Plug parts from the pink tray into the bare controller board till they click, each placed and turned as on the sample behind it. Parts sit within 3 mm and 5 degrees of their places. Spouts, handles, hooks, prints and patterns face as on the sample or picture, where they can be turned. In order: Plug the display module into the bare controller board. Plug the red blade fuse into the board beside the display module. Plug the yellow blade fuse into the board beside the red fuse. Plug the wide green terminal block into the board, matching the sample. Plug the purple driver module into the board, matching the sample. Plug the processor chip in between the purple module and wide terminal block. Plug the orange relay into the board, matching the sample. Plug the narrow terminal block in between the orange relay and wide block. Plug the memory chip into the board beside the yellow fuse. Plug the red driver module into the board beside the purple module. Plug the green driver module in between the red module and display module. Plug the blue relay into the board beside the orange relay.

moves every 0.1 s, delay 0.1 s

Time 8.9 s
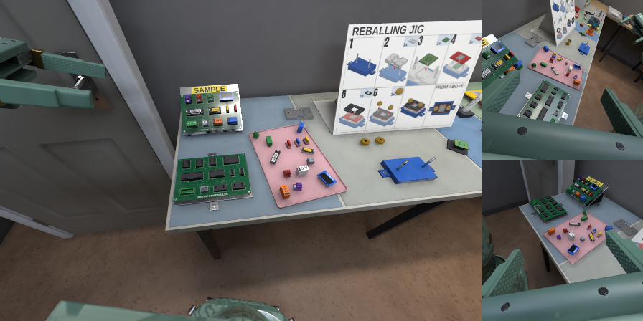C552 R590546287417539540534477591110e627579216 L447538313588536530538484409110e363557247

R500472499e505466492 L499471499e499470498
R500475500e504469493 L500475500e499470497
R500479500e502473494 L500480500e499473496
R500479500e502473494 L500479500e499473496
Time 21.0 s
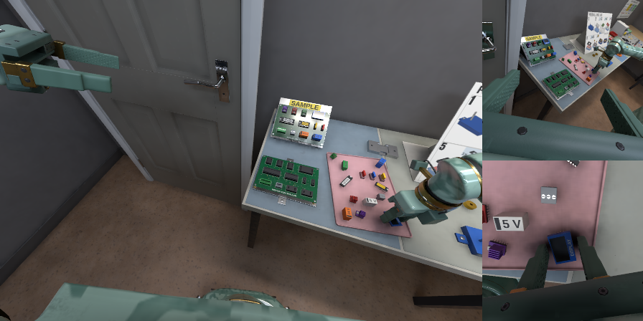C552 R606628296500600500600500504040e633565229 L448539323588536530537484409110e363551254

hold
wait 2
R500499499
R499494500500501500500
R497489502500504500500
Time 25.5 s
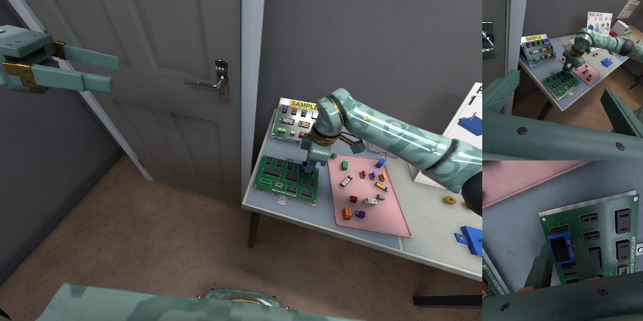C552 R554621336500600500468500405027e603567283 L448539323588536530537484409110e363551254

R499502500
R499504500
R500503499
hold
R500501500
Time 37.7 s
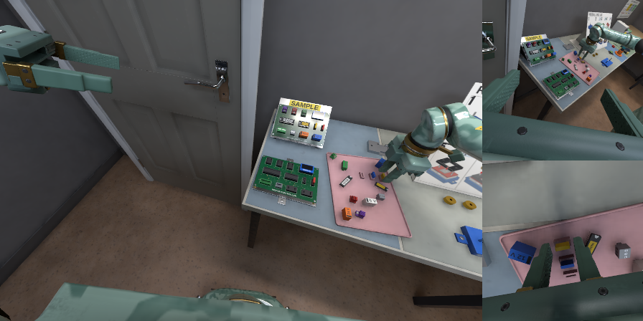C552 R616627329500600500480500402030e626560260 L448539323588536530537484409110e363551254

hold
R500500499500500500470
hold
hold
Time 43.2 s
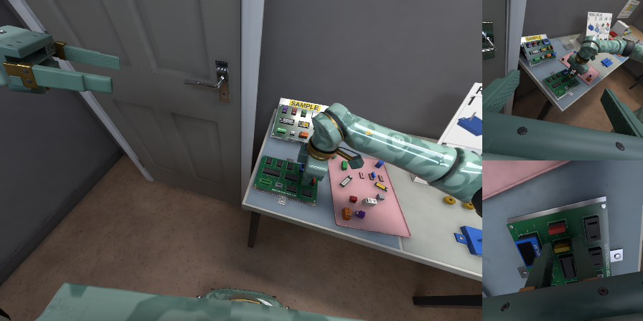C552 R550624326500600500468500405026e606568280 L448539323588536530537484409110e363551254

R502492501500498500500
R505489502500495500500
R511491503500489500500
R517495506500481500500
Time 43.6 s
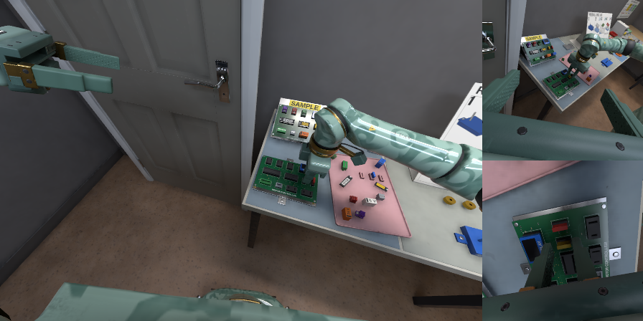C552 R551621327500600500471500404026e606566280 L448539323588536530537484409110e363551254

R523498509500473500500
R530499512500466500500
R533499513500462500500
R535500514500460500500
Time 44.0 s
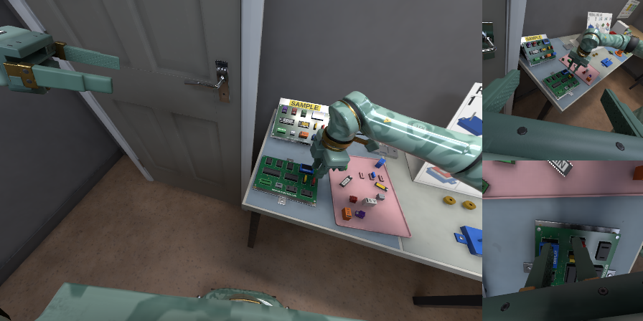C552 R560619330500600500508500400026e611561279 L448539323588536530537484409110e363551254

R535500514500460500500
R536500514501459500500
R535499514501461500500
R531500512500464499500
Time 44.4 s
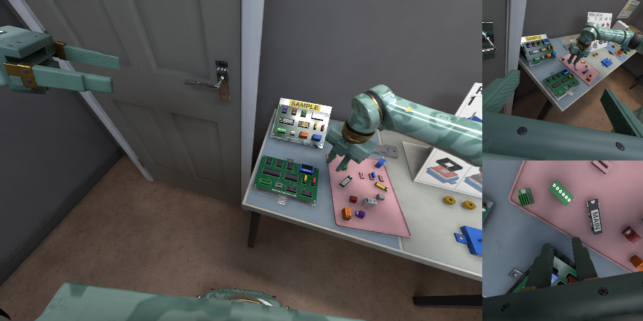C552 R576619336499600500562500422026e615555276 L448539323588536530537484409110e363551254

R526501510500470499500
R519503508500477500500
R512503505500485500500
R506504502500492500500
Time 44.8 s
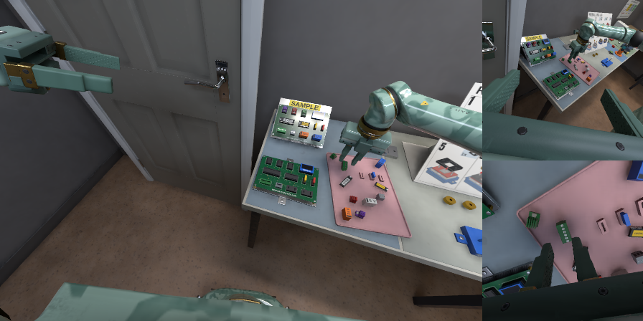C552 R587620341500600500590500457026e616553276 L448539323588536530537484409110e363551254

R502503500
hold
R500500500
hold
hold
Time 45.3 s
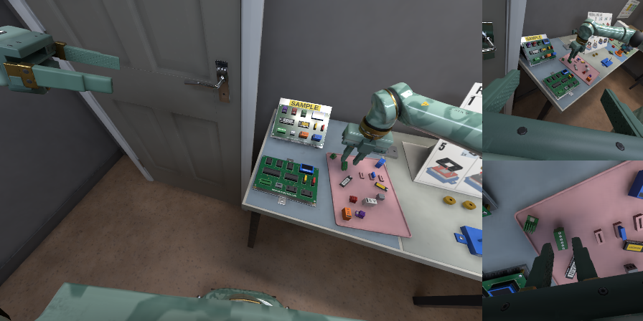C552 R589621341500600500593500463026e616553276 L448539323588536530537484409110e363551254

R499505500
R499511500
R499514500
R499514500
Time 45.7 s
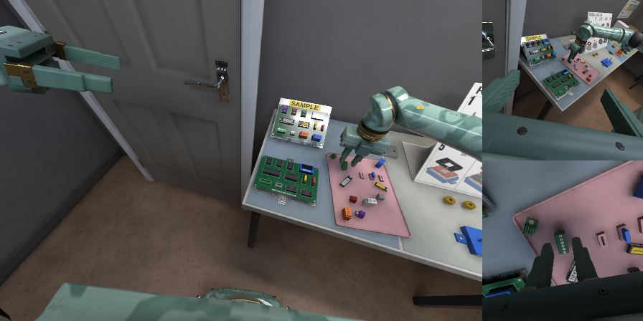C552 R589624342500600500593500463026e615554276 L448539323588536530537484409110e363551254

R499509500501500500500
R500504500
hold
R500500499500500500474
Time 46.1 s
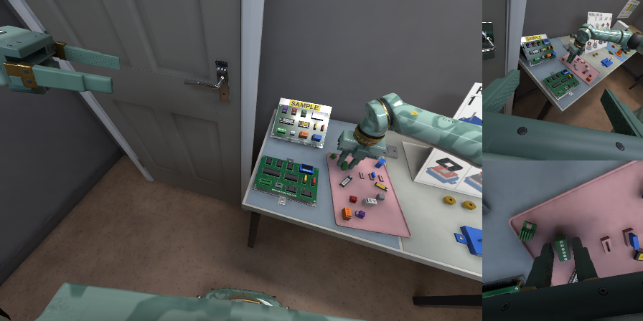C552 R589628342500600500593500463026e614556276 L448539323588536530537484409110e363551254

hold
hold
hold
R500499500
R499494499
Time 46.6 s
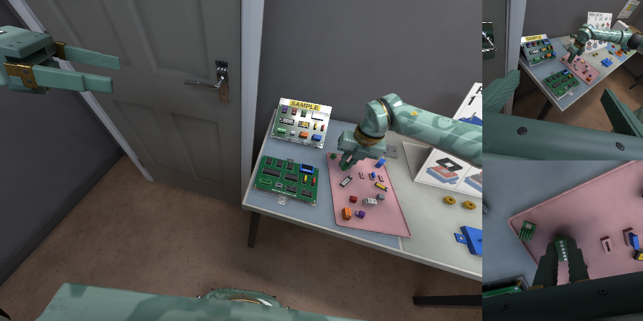C552 R588628342500600500593500463014e614556276 L448539323588536530537484409110e363551254

R496488499500498500500
R488482496500492500500
R478478494500485500500
R465479491500476500500
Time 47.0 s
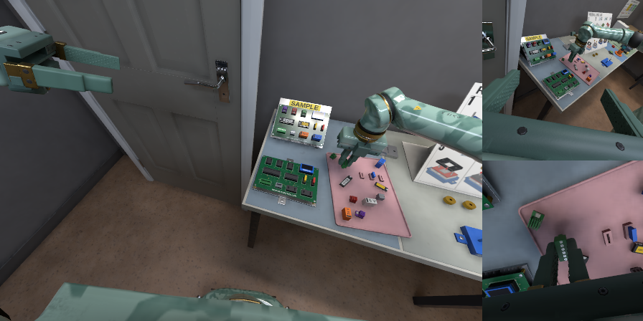C552 R583621340500600501597500474014e615553277 L448539323588536530537484409110e363551254

R454483488499468500500
R444490485499462500500
R438496483500458500500
R436499483500456501500
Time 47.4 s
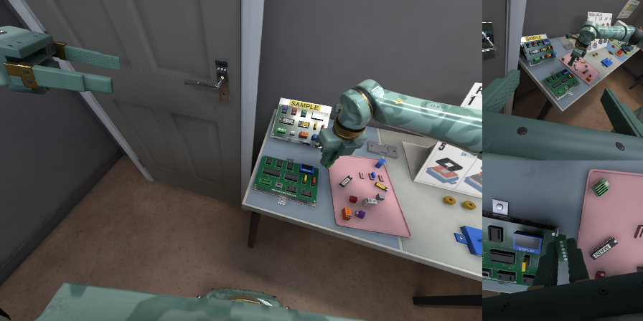C552 R564616336500600500598499520014e611550281 L448539323588536530537484409110e363551254

R436500484499457501500
R437500484499457500500
R440499484500459500500
R449500486500465501500
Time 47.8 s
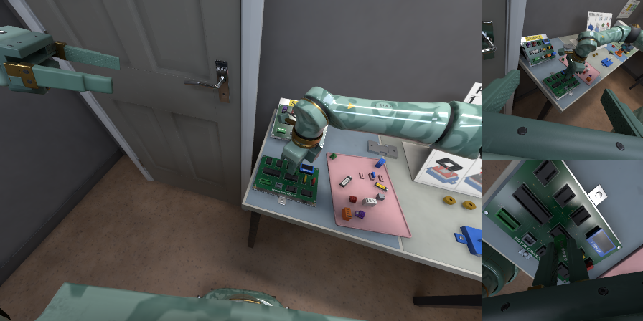C552 R537617329501600500567499574014e598549291 L448539323588536530537484409110e363551254

R458501489500472501500
R472506493500481501500
R483509496500488501500
R493510498
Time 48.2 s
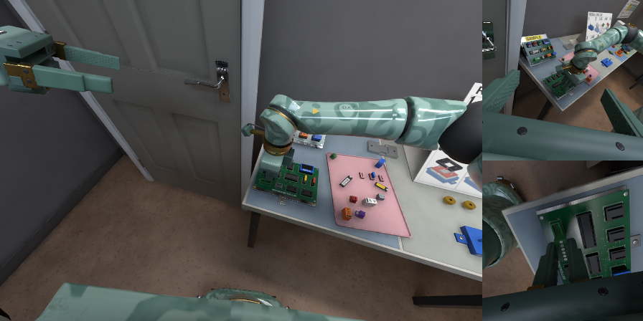C552 R521618325500600500535500594014e586548297 L448539323588536530537484409110e363551254

R499507499500499500500
R500504500
hold
hold
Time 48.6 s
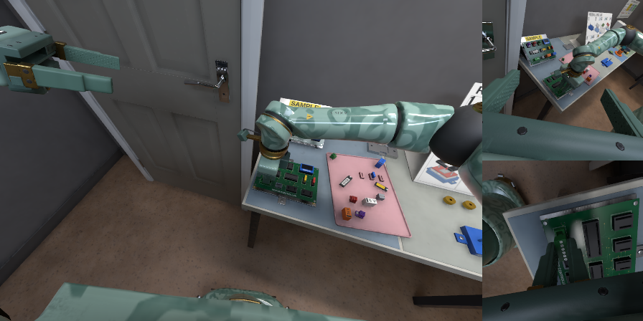C552 R519621325500600500532500595014e584550297 L448539323588536530537484409110e363551254

hold
R500501499
R499502499
R499502499
R499501499
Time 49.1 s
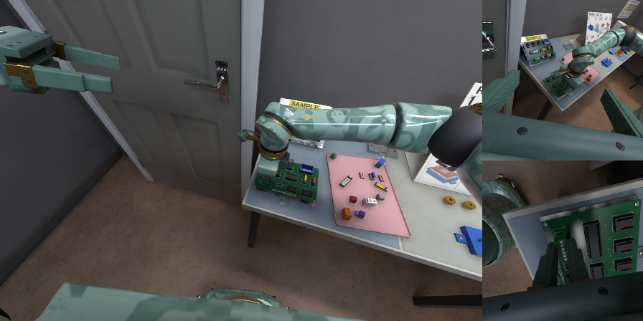C552 R519622325500600500533500595014e583550297 L448539323588536530537484409110e363551254

R500501499
R500502500
R500505500
R500508499
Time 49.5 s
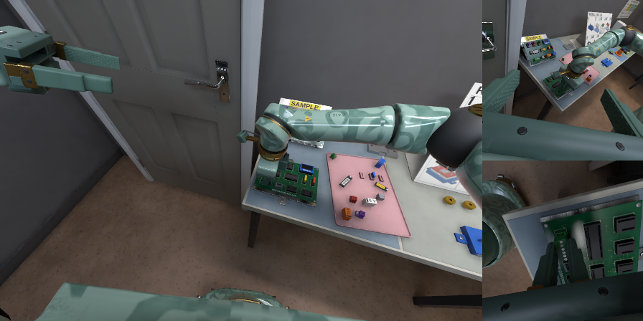C552 R519623325500600500533500595014e583551297 L448539323588536530537484409110e363551254

R500508499
R500511499
R501513499
R501514499
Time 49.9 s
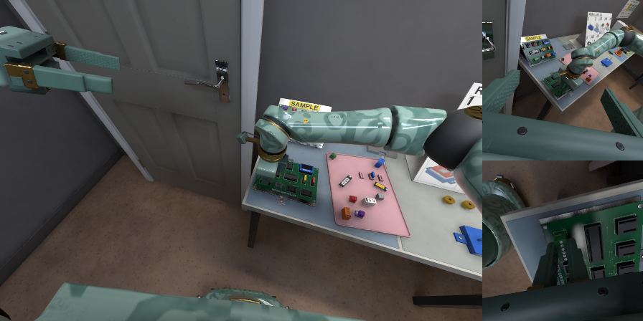C552 R519624326500600501533500595014e583552298 L448539324588536530537484409110e363552254

hold
R501513499
R501509499
R501505499
R501502499
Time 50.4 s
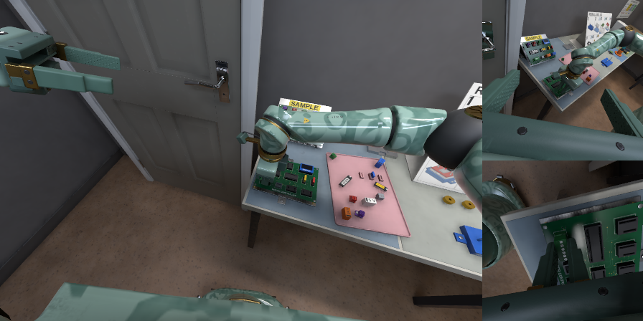C552 R519624326500600501532500595014e583552298 L448539324588536530537484409110e363552254

R500500499
hold
hold
R500500499500500500510
R500500499500500500508
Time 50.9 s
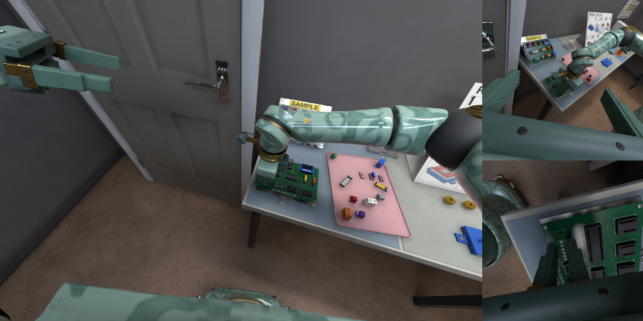C552 R519623325500600500533500595014e583551297 L448539323588536530537484409110e363551254

hold
hold
R502497499500501500500
R504494498500502500500
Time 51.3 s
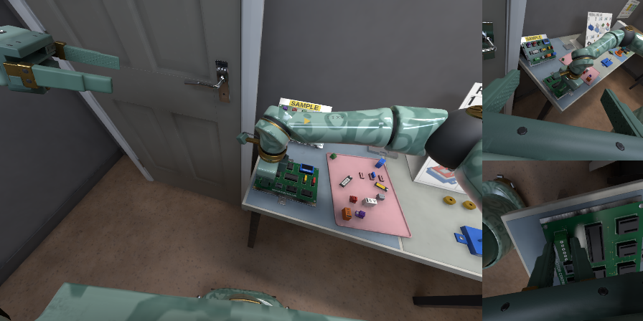C552 R519624325500600500533500595022e583551297 L448539323588536530537484409110e363551254

R510490496500507500500
R520488492500515500500
R533489487500525500500
R544493482500534500500
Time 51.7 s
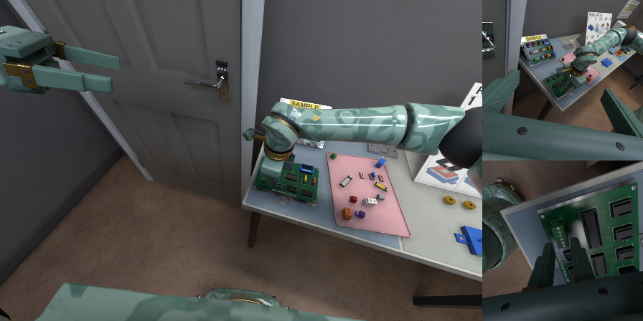C552 R524620323500600500543500590022e588550296 L448539323588536530537484409110e363551254

R553497479500541500503
R558499477499545500500
R562500476499548500500
R562500475500548500500
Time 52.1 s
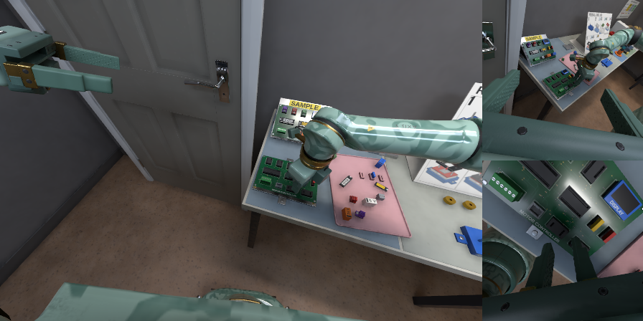C552 R545618315500600501585500552025e609551283 L448539323588536530537484409110e363552254

R560500476500547500500
R559501477499546499500
R551503480499540499500
R542505483499532500500
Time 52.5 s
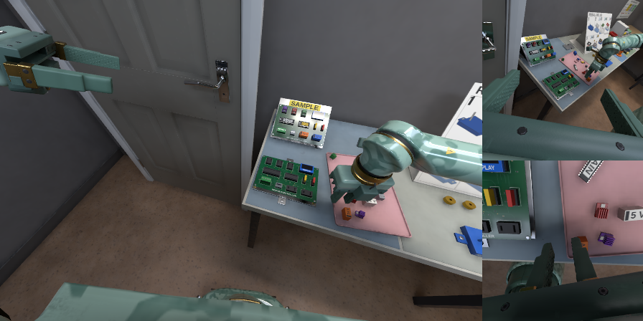C552 R571618305500600501599501486025e627552261 L448539323588536530537484409110e363552254

R529506488500522500500
R518506493500514499500
R508505497500507499500
R503502499
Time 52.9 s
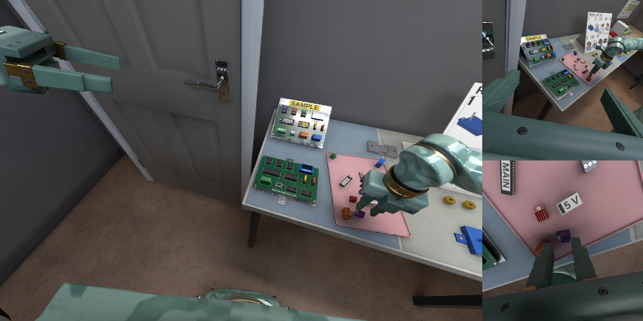C552 R585621299500600501587500450025e633551247 L448539323588536530537484409110e363551254

hold
hold
hold
R499505500
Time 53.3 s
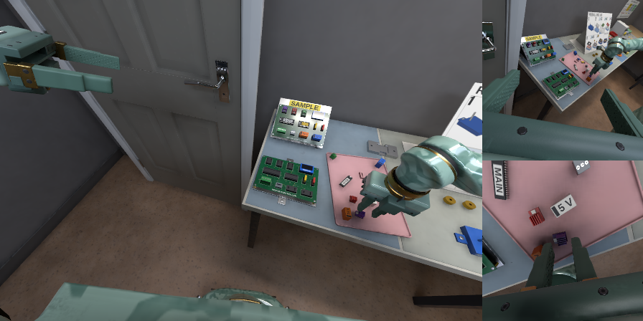C552 R585621299500600501586500449025e633551247 L448539323588536530537484409110e363551254

R499510500500501500500
R499512500
R500511500
R500508500
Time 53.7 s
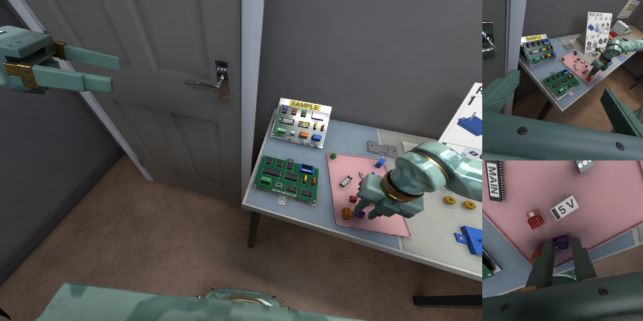C552 R585625299500600500586500449025e632552248 L448539323588536530537484409110e363551254

hold
hold
R500500499500500500475
hold
hold
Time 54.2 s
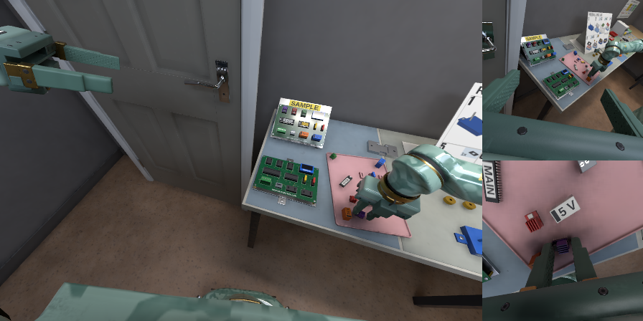C552 R585627299500600500586500449025e632553248 L448539323588536530537484409110e363551254

hold
R500499500
R500494500
R499488501500499500500
R494482505500494500500
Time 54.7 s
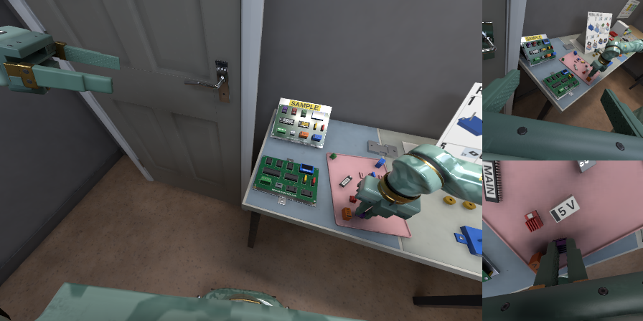C552 R585626299500600500586500449012e632553248 L448539323588536530537484409110e363551254

R487478510500489500500
R478479517500482500500
R469483524500474500500
R460490531500466500500
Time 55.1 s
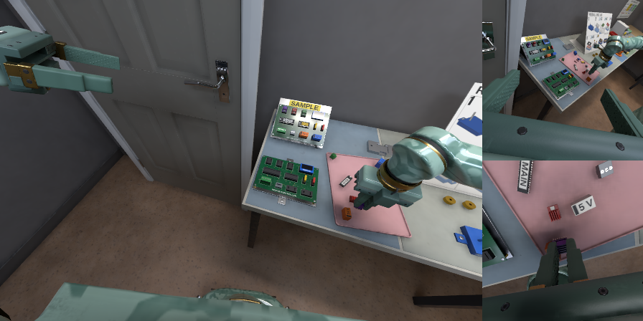C552 R578617305500600500595500467012e628551258 L448539323588536530537484409110e363551254

R453496537500460500500
R449499539500458500500
R448499540500457500500
R447500541501455501500
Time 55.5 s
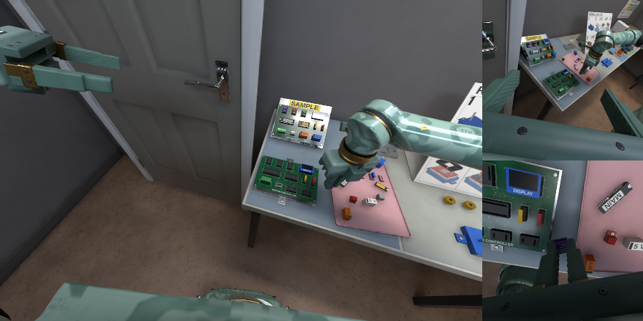C552 R561615318500600499598500517012e617551275 L448539323588536530538484409110e363551254

R448500541501455501500
R450500539501458501500
R454500535501462500500
R462500530501468500500
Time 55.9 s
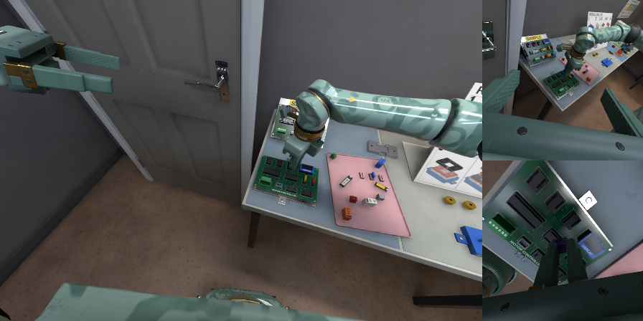C552 R539615335500600499568501573012e595548293 L448539323588536530538484409110e363551254

R471501523501475501500
R482506515501484501500
R490510508501491501500
R496510503500496500500
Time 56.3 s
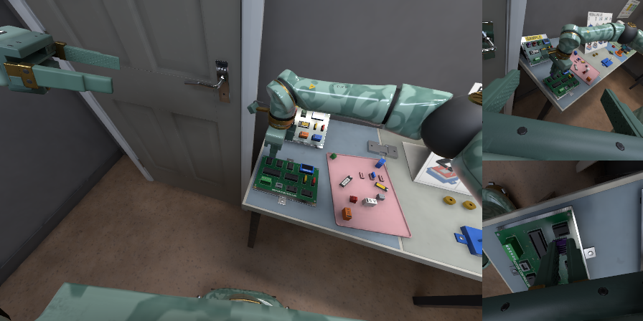C552 R525617346500600500535500594012e577548299 L448539323588536530537484409110e363551254

R499507501
R500504500
hold
hold
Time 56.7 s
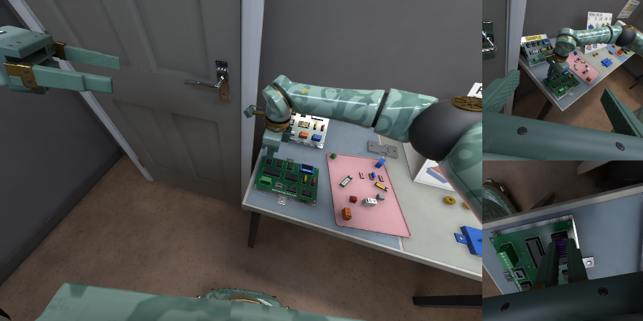C552 R524619347500600500532500595012e576549299 L448539323588536530537484409110e363551254

hold
R500501499
R500502499
R500502499
R500501499
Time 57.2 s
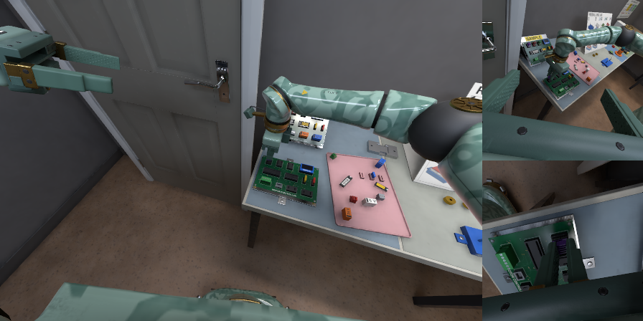C552 R524620347500600500533500595012e576550299 L448539323588536530537484409110e363551254

R500501499
R500502499
R500505499
R500508500
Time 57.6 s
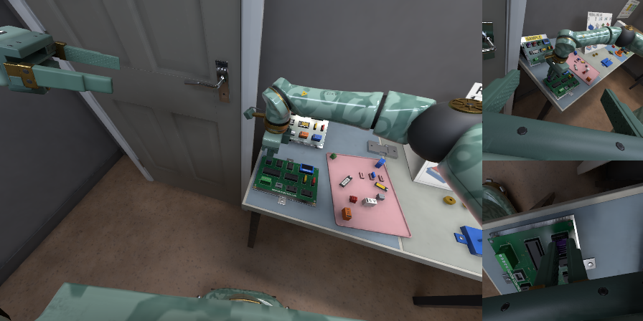C552 R524621347500600500533500595012e576550299 L448539323588536530537484409110e363551254

R500511500
R500513500
R500514499
R500515499
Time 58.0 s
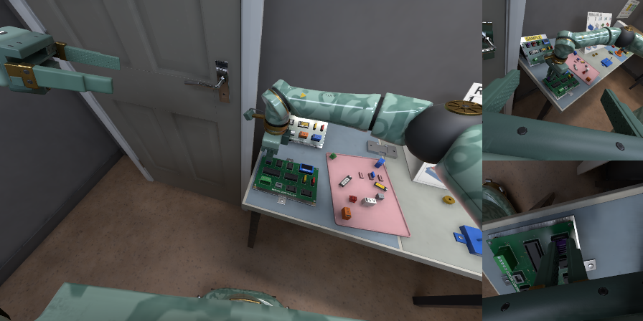C552 R524622347500600500533500594012e576551300 L448539324588536530537484409110e363552254

hold
R500511500
R500507500
R500503499
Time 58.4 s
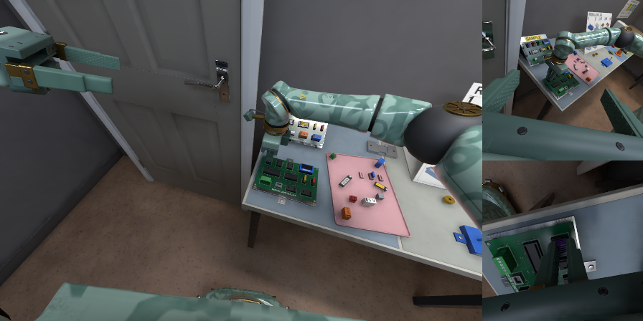C552 R524622347500600500533500594012e576551300 L448539324588536530537484409110e363552254

R500500499
R500498500
hold
hold
hold
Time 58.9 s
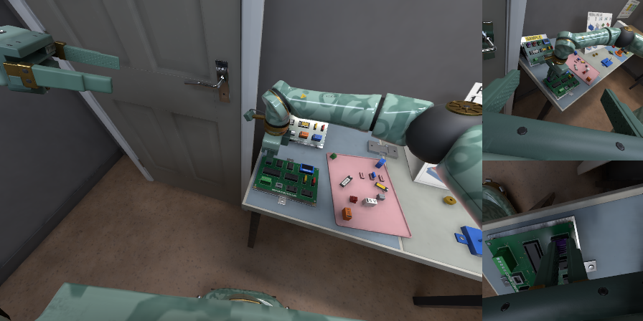C552 R524622346500600500533500595012e576551299 L448539323588536530537484409110e363551254

R500498500500500500510
R500498500500500500508
R500498499
R500497499
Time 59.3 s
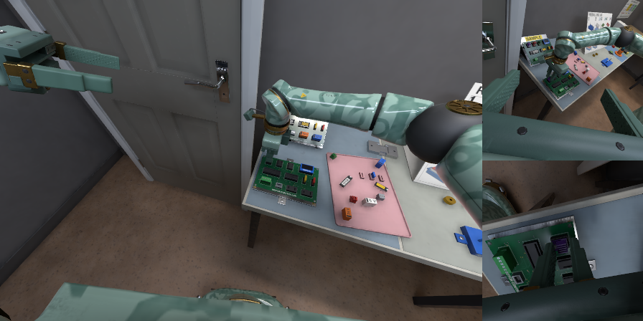C552 R524622347500600500533500595020e576551299 L448539323588536530537484409110e363551254

R500494499
R501491499
R503490499500502500500
R508493497500508500500
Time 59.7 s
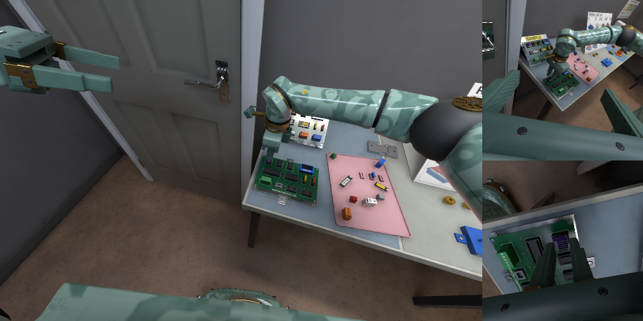C552 R525619346500600500533500594020e577549299 L448539323588536530537484409110e363551254

R515496495500516500507
R526499492500526500500
R535500489500535500500
R543500486500543500500
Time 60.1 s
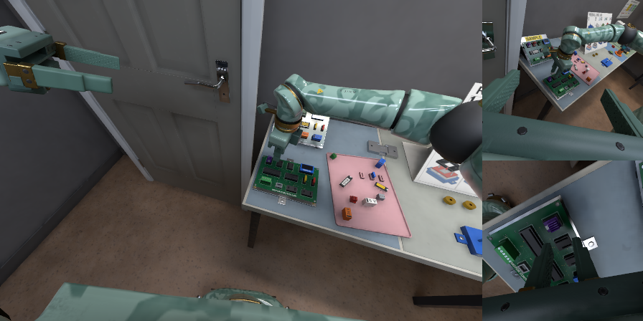C552 R533618344500600500559500581027e583549297 L448539323588536530537484409110e363551254

R549499484500550500500
R553500483500553500500
R553500483500553500500
R553500482500555500500
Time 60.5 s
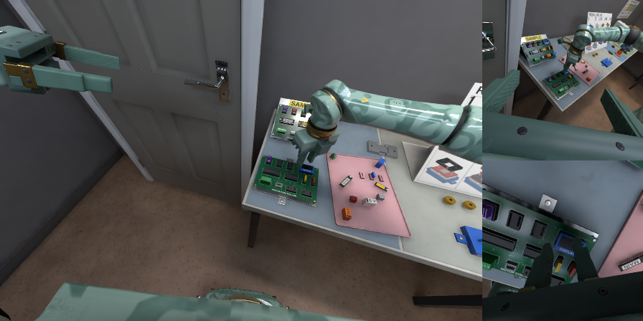C552 R554618337500600500598500521027e601551288 L448539323588536530537484409110e363552254

R552500483500554500500
R549501484499551500500
R543501486499545500500
R534504490500535499500
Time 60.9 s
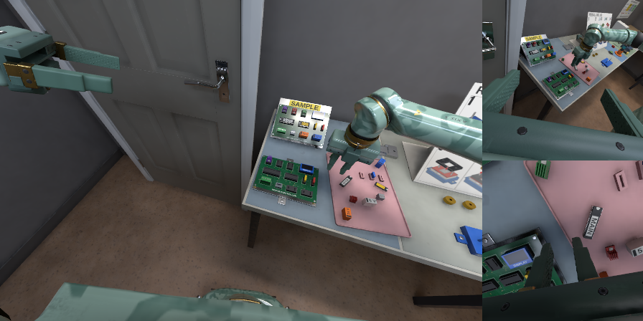C552 R575618330499600500585501448027e617553274 L448539323588536530537484409110e363552254

R526508492500526499500
R515508495499516500500
R507506497500508500500
R502504499
